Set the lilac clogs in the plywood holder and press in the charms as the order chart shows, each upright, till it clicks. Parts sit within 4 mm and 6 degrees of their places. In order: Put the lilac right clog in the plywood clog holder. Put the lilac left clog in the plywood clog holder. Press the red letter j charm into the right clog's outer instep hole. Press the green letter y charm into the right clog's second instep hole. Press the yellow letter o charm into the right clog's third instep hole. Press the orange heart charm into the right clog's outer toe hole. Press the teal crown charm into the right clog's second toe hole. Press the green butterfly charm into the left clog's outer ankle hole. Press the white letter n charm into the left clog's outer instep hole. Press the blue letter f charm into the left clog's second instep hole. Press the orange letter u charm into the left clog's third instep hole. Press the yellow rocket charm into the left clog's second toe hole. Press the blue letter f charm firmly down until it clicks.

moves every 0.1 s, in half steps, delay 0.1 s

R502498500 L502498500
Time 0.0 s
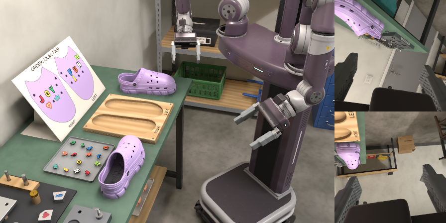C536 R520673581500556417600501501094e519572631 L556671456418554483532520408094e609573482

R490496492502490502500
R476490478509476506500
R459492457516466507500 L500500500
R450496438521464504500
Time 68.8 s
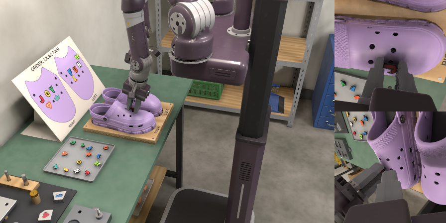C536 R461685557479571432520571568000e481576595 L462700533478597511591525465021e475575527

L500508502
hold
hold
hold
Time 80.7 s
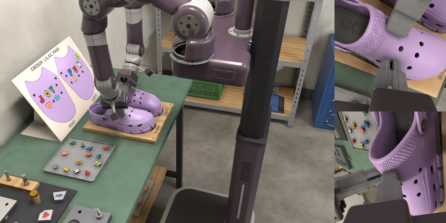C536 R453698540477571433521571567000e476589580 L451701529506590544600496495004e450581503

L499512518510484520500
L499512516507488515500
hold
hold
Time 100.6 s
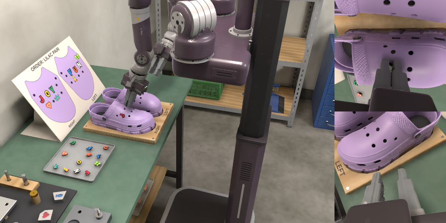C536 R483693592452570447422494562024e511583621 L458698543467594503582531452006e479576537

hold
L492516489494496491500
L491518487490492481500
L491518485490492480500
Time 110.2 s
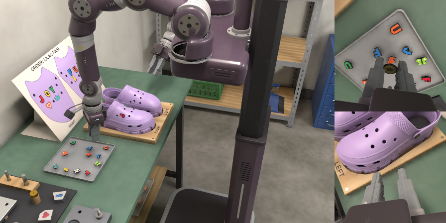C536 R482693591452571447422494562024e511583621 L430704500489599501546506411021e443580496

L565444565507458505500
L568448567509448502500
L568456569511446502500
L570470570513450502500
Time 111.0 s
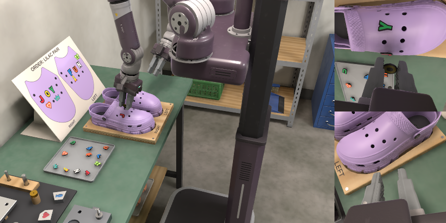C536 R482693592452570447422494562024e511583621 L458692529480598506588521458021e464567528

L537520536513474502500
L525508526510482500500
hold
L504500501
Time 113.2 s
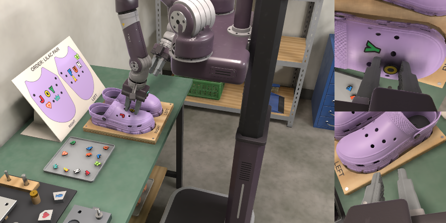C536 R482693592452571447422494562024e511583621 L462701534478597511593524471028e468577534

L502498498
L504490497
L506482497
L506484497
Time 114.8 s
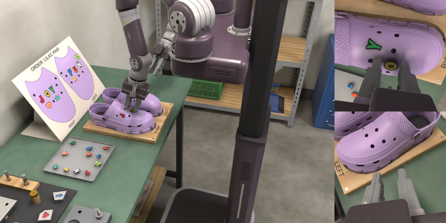C536 R482693592452571447422494562024e512583621 L462698533478597510592525471024e468575534

L502502498
L500504498
L500504498
L500504498
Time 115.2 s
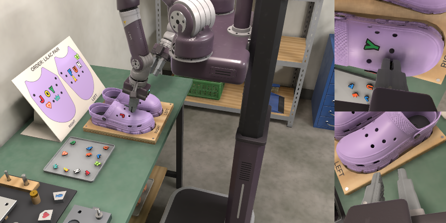C536 R482693592452571447422494562024e512583621 L463699533477597510592525470003e469575535

L500504498
hold
hold
hold
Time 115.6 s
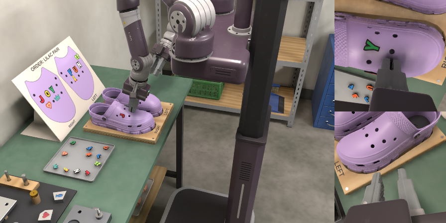C536 R482693592452571447422494562024e511583621 L463699533477597510592525470003e468576535

L499504496511500506500
L501504496524500510500
L501504496527500513500
L501504496523502514500
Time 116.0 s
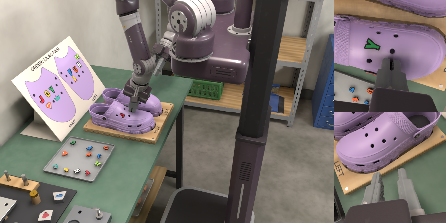C536 R482693592452570447422494562024e511583621 L463699533472594521590533472004e467578533

L503504495521502512500
L501504496518502511500
L497502496512500508500
L492500500505500505500
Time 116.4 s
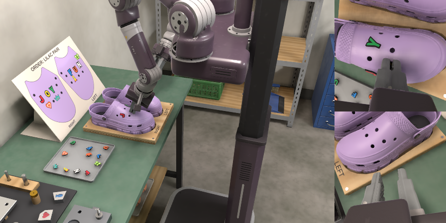C536 R482693592452571447422494562024e511583621 L463699533464587534586545477004e466585528

L488500500503500504500
L484500503505500503500
L484500501505498503500
L482498501507498505500
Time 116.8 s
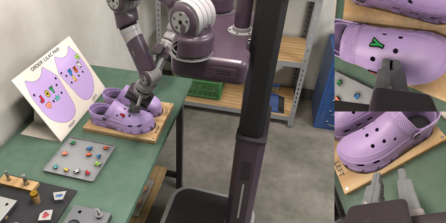C536 R482693592452570447422494562024e511583621 L461699533463586536586547478004e465586526

hold
hold
hold
hold
L492504501
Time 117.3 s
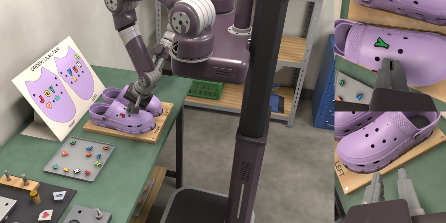C536 R482693592452571447422494562024e511583621 L460699533461584538585548479004e463586525

L488504502
L484502501504500501500
L478500502510500500500
L478502502517504495500
L478502504520508490500
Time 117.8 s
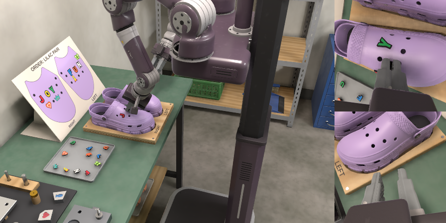C536 R482693592452570447422494562024e511583621 L459698533462583541585549480004e461586522

L476500504522508488500
L477500506520508488500
L485500509508508490500
L490500514497506496500
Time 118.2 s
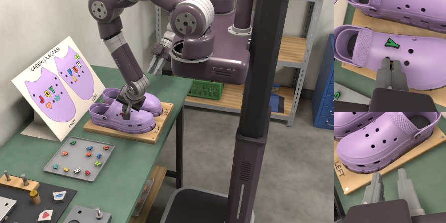C536 R482693591452571448422494562024e511583621 L456698533472579554588544482004e453587508

hold
hold
hold
L495504507500500500500
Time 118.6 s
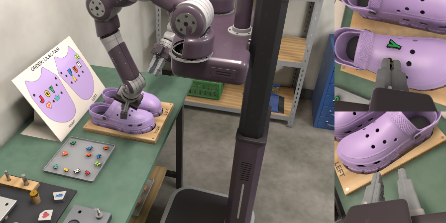C536 R482693591452571448422494562024e511583621 L455697533475581554589541479004e453585508

hold
hold
L497504505505496507500
L498504502508494511500
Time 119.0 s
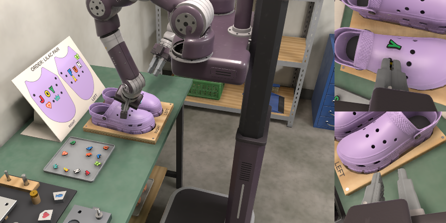C536 R482693591452571448422494562024e511583621 L455697533476581553589541478004e453584509

L497502507501498506500
L498500511491502498500
L497502515483504497500
L497502517482502499500
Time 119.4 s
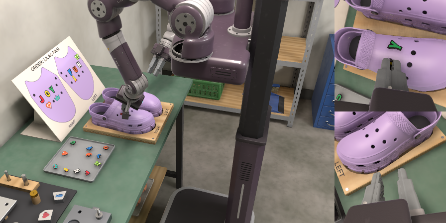C536 R482693591452571448422494562024e511583621 L455697534472581551588543479003e455583513

L500502512488500500500
hold
hold
hold
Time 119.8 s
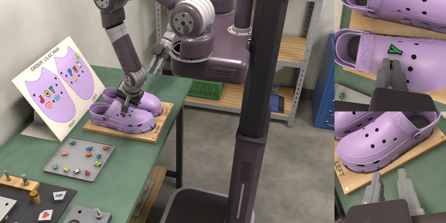C536 R482693592452571447422494562024e511583621 L455697536473585545588541476003e457581517

L494508501509496494500
L492512500518490488500
L490516500521492492500
L488520500518498499500
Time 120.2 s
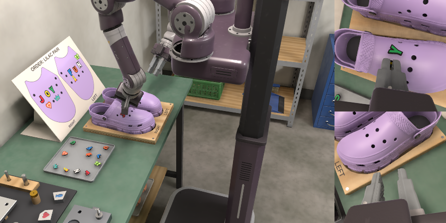C536 R482693591452570447422494562024e511583621 L455697536475582551590539482003e453584511

L488518500511500502500
L488518502
hold
hold
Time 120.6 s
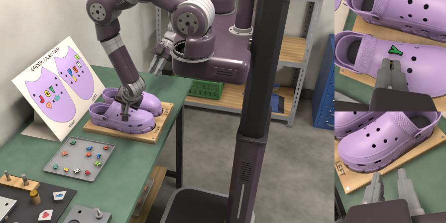C536 R483693591452570448422494562024e512583621 L455697535475577558590541485003e452587507

L487518505492502489500
L487518505488504478500
L487518505485506474500
L487518505486504478500
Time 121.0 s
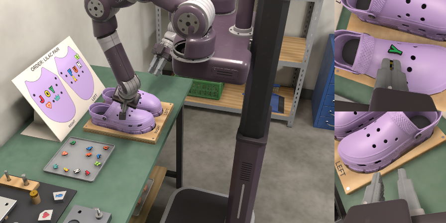C536 R483693591452570448422494562024e511583621 L455697535486582555593529480004e450583507

L487518505495498497500
L487518507503492518500
L485518507508490529500
L485518507508490529500
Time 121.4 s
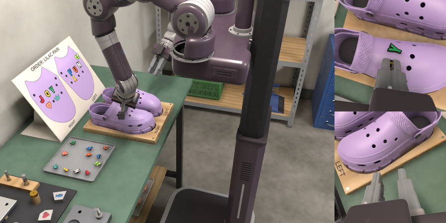C536 R483693591452570448422494562024e511583621 L455698535482581556593533481004e450583506

L485516507504492520500
hold
hold
L485514507
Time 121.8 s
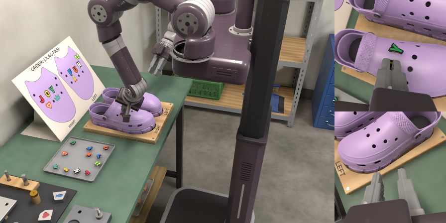C536 R483693591452570448422494562024e511583621 L455698535471576558589544486004e453588507

L485514507498500498500
L485516507494502489500
L485518505488506478500
L485518505483506475500
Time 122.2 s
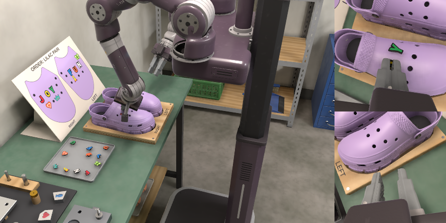C536 R483692591452570448422494562024e511583621 L454698534477579557591539484004e452587506

L487518507482502479500
L487516507486494499500
L487518507489490518500
L487518507488488525500
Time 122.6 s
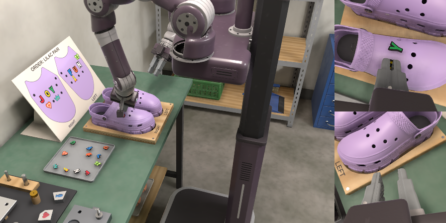C536 R482693591452571448422494562024e511583621 L454698534485585550594529480004e451582508

L487518507484488521500
L487516507475490509500
L489514506467490498500
L489512508465490500500
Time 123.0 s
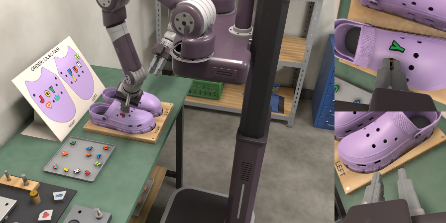C536 R482693591452570448422494562024e511583621 L454698534473589537592536482004e457581518

L491510508469490506500
L491510508481492506500
hold
hold
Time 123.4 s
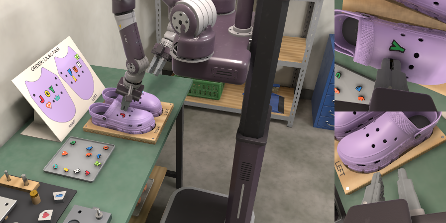C536 R482693591452570448422494562024e511583621 L454698535470594518592533482004e465576530

hold
L496500501
L499488496502496502500
L495472483506478497500
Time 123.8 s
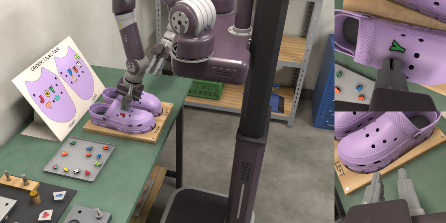C536 R482693591452571448422494562024e511583621 L454698535469593518592534482003e465576530

L487462472511456492526
L477462474518430486500
L468464480524410485500
L461476479526402485500
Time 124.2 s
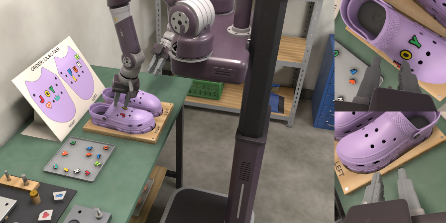C536 R482693591452571447422494562024e512583621 L449690530470594516592525530029e463567524

L456490474528400485500
L456502470528400485500
L455506468526398485500
L457512467526398487500
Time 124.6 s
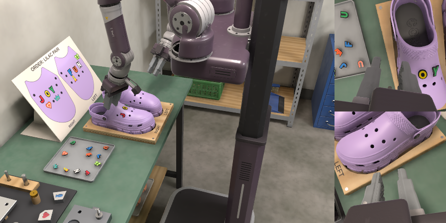C536 R482693592452571447422494562024e511583621 L441689525470594513557507582029e459566518

L459516467526400489500
L459520467529400490500
L460522469529398490500
L460524469529398492500
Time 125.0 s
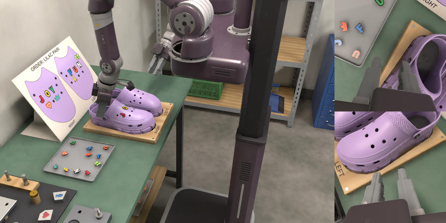C536 R482693592452571447422494562024e512583621 L432693519470595511487485598029e454569511

L460524471529400492500
L461526469531400492500
L460528469529400492500
L455532466524404489500
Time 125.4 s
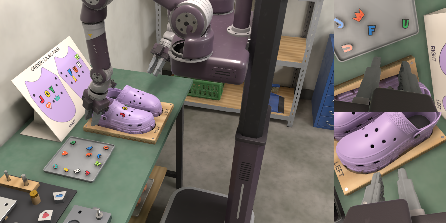C536 R482693591452571448422494562024e512583621 L422699511469595509420469552029e449577503

L448536463519414484500
L438542455508440478500
L431548450499468472500
L434548451494482471500
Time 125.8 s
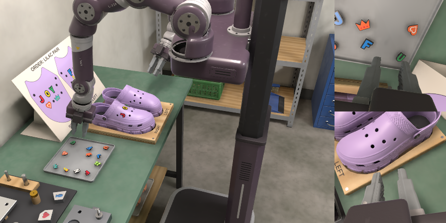C536 R482693592452571448422494562024e512583621 L411707504478598504403478510029e445584498

L443544456495488472500
L454538464496492478500
L469528475497494482500
L486514488
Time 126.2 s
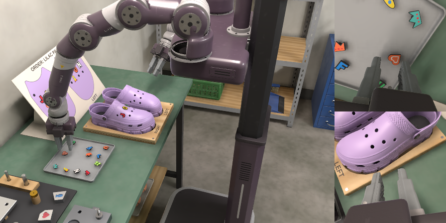C536 R482693591452571448422494562024e512583621 L400716496498600501400498502029e441600491

hold
L500498500
hold
L502502500500500500500
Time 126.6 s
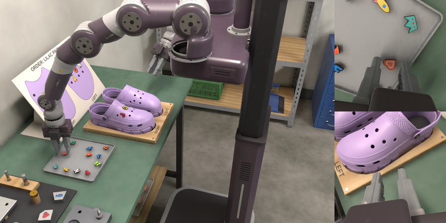C536 R482693591452571448422494562024e512583621 L398717495500600500400500501029e441606490

L504512499
L504522497500498500500
L502522498
L502518500
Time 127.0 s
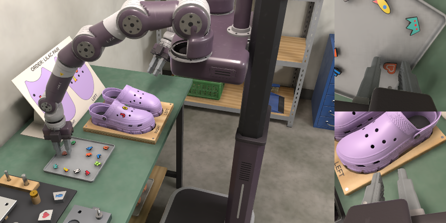C536 R482693591452571448422494562024e512583621 L399721494501600500400501500029e442609490

L502512500
L502508500
hold
L502500500
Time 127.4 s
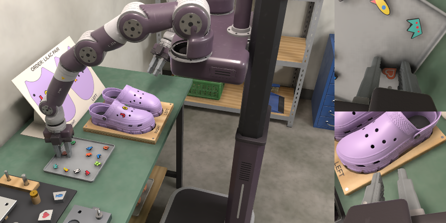C536 R482693591452571448422494562024e512583621 L398723495501600500400501500029e443613490

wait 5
L502496500
hold
hold
hold
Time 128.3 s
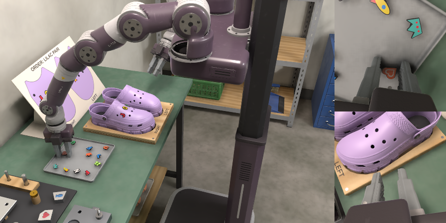C536 R482693591452571448422494562024e512583621 L398723495500600500400500500029e443613490

L504498499500500500471
hold
L502498500
hold
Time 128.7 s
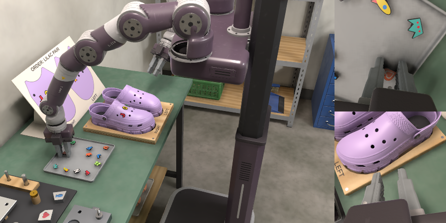C536 R482693591452571448422494562024e512583621 L399723495500600500400500500021e443612490

L509488504501502504500
L521472512501504508500
L537454522503506516500
L555442530504508524500
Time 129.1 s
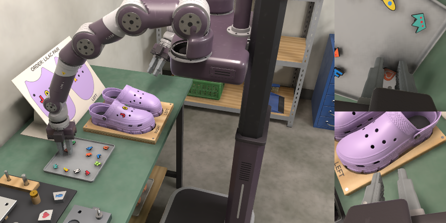C536 R482693591453571447422494562024e512583621 L401720496496600500400496502022e442607491

L568438536506512531500
L575440543507516537500
L575446541503530538500
L564456539494554534500
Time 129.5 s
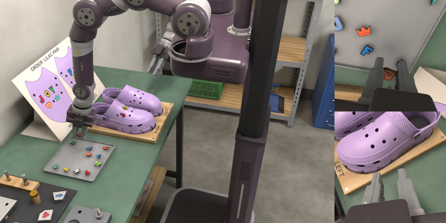C536 R482693591452571447422494562024e512583621 L415707504472596505405471511022e445587497

L553464531482576524500e543474520
L543470524472588513500
L541474523465594507500
L541474521462596505500
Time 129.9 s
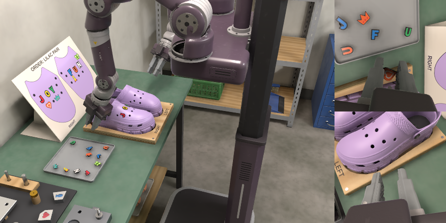C536 R482693591452571447422494562024e511583621 L426700511462592510431465563022e453579502

L539474521462596505500
L539474521464598505500
L539476523464598505500
L539478521467596506500
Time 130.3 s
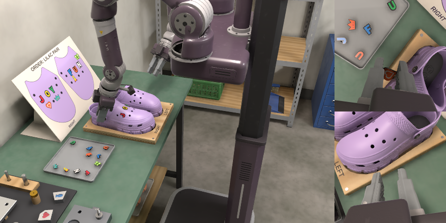C536 R482693592452571447422494562024e512583621 L433695516465593510491486599022e456573508

L541480521467596508500
L543482520467598508500
L541484523469596508500
L541488523469598508500
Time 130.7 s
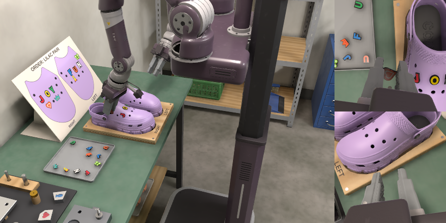C536 R482693591452571447422494562024e512583621 L442691521467594510557511581022e461569514

L541494523469598508500
L543498522469598508500
L543502522471598510500
L543506520471598510500
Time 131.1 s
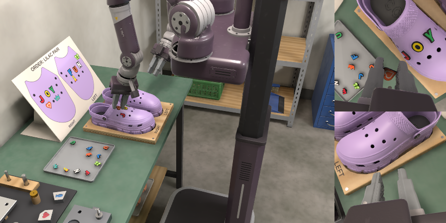C536 R482693592452571447422494562024e512583621 L451690526469594511593529521022e465567521

L541510521471598510500
L540514519472600511500
L538518517474598511500
L535524514474596511500
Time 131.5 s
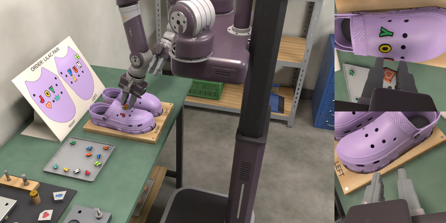C536 R482693592452571447422494562024e511583621 L460693532470594513575532441022e471571530

L534524516475586507500
L536516520481562495500
L530506519486536488500
L516502509492516491500
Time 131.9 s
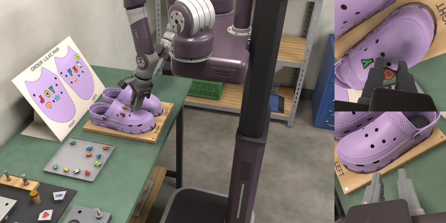C536 R482693592452571447422494562024e511583621 L466697535475596512540521411022e474574535

hold
L501498496502500500500
hold
hold
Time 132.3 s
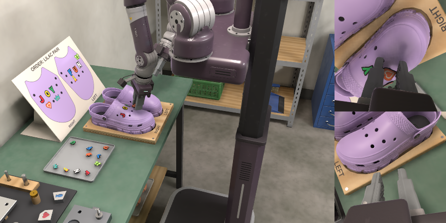C536 R482693592452571447422494562024e511583621 L467697536478597511537519409022e475573536

L495504497506478499500
L489508496509454496500
L487508494511444494500
L487508494511448494500
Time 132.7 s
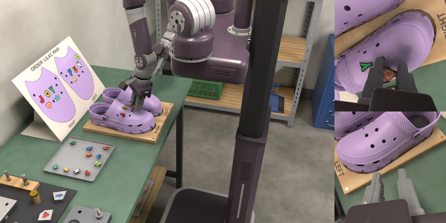C536 R482693592452571447422494562024e512583621 L466698536478597511556522420022e474574535

L491508498509468496500
L496508499504488499500
L498508498
L500508498
